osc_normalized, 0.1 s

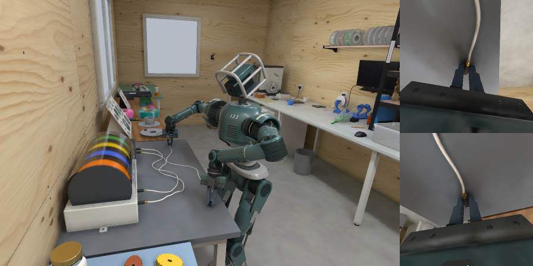R 244 -514 17, -13 -35 -93, 94 -35 0, 13. L 374 255 17, 27 26 -93, -69 72 0, 13. Base. Camera 914 1056 664, -48 -82 -31, -87 50 3

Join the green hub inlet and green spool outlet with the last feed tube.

[0.014, 0.014, 0.057, 0.000, 0.000, 0.014, 0.99, 0.011, -0.020, 0.056, 0.000, 0.000, 0.000, 0.99, 0.000, 0.000, 0.000]
